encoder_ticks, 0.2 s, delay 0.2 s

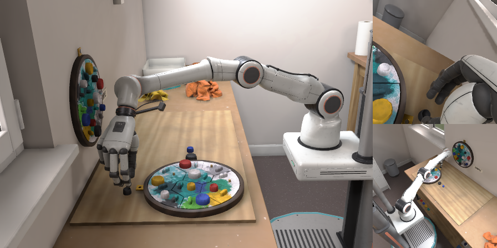R joints -17 59 38 15 79 -93, 773 362 73, 0 4 -100, 21 98 3, 35, tips 21 38 177, 34 94 178, 9 95 178, -14 57 93, -31 55 83. Torso joints 406. Base. Camera 522 1427 679, 5 -93 -37, -100 -4 -4
1853,2724,2476,2214,2944,992,35,21,38,177,34,94,178,9,95,178,-14,57,93,-31,55,83,406,0,0,2048

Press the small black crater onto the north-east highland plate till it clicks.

1857,2756,2438,2209,2955,983,35,21,37,177,34,94,178,9,95,178,-14,57,94,-30,55,84,406,0,0,2048
